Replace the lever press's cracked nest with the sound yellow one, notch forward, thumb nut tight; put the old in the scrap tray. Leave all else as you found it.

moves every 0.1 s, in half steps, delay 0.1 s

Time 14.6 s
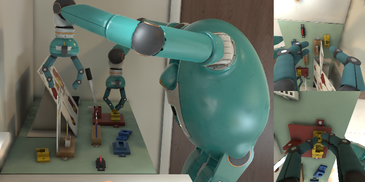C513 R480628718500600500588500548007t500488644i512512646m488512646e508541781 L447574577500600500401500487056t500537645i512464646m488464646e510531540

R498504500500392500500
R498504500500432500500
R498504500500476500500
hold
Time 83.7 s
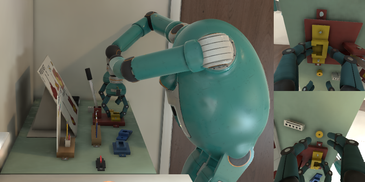C513 R475627739500600500593500536042t500470646i512529646m488529647e520533787 L483635707501600500401501487034t500526645i512475646m488475646e501569635

L500500500
hold
hold
hold
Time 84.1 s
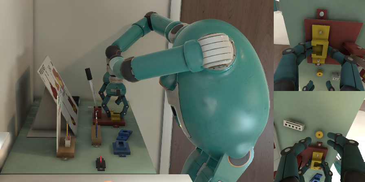C513 R475627739500600500593500536042t500470646i512529646m488529647e520533787 L483635707501600500401501487034t500526645i512475646m488475646e501569635

hold
hold
R498512498t500501500i500499500m500499500 Lt500488497i500509498m500510498
R498522498t500506498i500496499m500496499 Lt500498500i500502500m500502500
R498528498t500504500i500497500m500497500 L500500500t500501500i500499500m500499500
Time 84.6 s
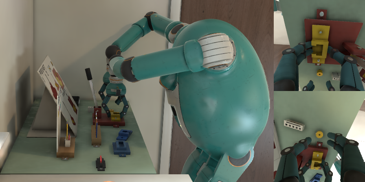C513 R475629739500600500593500536041t500470646i512529646m488529647e519535787 L483635707501600500401501487035t500527645i512475646m488475647e501569635

R498530498t500505499i500497499m500496499 L500496500t500502500i500498500m500497500
R500528498t500511497i500492498m500491498 L500474500t500503500i500497500m500496500
R500522500t500501500i500499500m500499500 L500448498t500504500i500495500m500495500
R500518500t500496501i500501501 L501422490
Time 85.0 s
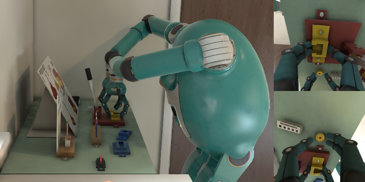C513 R475635739500600500593500536025t500480643i512523645m488522645e517538787 L483631707500600500401500487041t500530645i512472647m488471647e499567634

R500514500t500494502 L502408478
Rm500502501 L501410452
R500502500 L502420423
L504446401500500500500e461478400
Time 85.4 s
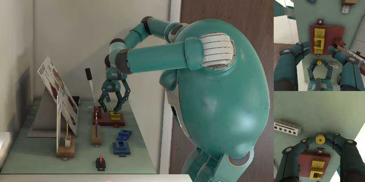C513 R474637739500600500593500536033t500474645i512525646m488525646e517539787 L483612699500600500401500487047t500532645i512469647m488468647e492560623

L506470385e468484385
L506490381e477488382
L506498383e486480383
L505502395e497488394
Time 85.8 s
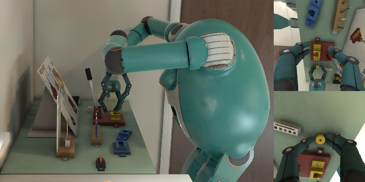C513 R474637739500600500593500536034t500474645i512525646m488525647e517539787 L485606675499600501401499487047t500533645i512468647m488468647e487556597

L504502405e506498407
L503504417
L505504429
L502500441
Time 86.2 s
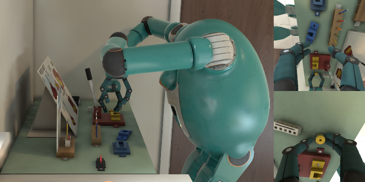C513 R474637739500600500593500536034t500474645i512525646m488525647e517539787 L486606655500600501401500487047t500533645i512468647m488468647e489556579

L501500454
L501500476
hold
hold
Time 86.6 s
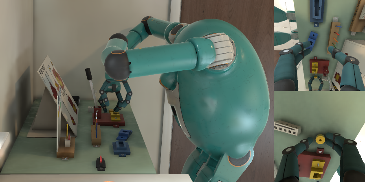C513 R475637739500600500593500536034t500474645i512525646m488525647e517539787 L486606647500600500401501487047t500533645i512468647m488468647e491556573

hold
Rt500504500i500497500m500495500
Ri500496500
Rt500505500m500495500
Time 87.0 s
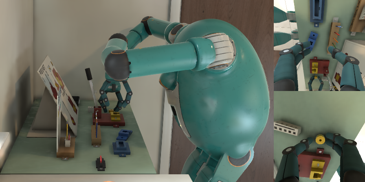C513 R474637739500600500593500536030t500476645i512524646m488523647e517539787 L486606647501600500401501487047t500533645i512468647m488468647e491556573

Rt500505500i500496500m500495500
Rt500504500i500496500m500495500
Rt500504500i500496500m500494499
Rt500502500i500496500m500499499
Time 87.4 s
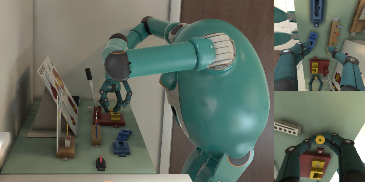C513 R474637739500600500593500536020t500481645i512519646m488518647e517539787 L486606647501600500401501487047t500533645i512468647m488468647e491556573

Rt500499500i500496501
Rt500502499i500499500m500498499
Rt500507498i500498499m500494499
R500498500t500509497i500496498m500493498
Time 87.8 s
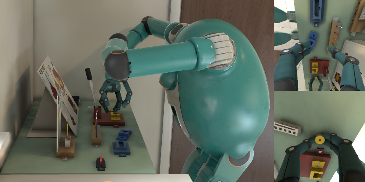C513 R474637739500600500593500536019t500481645i512517647m488518646e517539787 L486606647501600500401501487047t500533645i512468647m488468647e491556573

R500482500
R502462496500498500500i500495498m500493498
R504450481500490500500
R508450463500480500500
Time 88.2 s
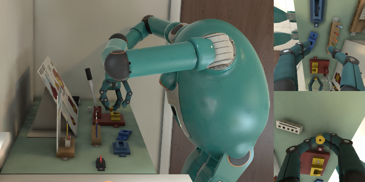C513 R475632738500600500593500537017t500483645i512517646m488517646e518536787 L486606647501600500401501487047t500533645i512468647m488468647e491556573

R512468442500470500500
R515488432500464500500
R515500434500464498500
R512502446500470500500
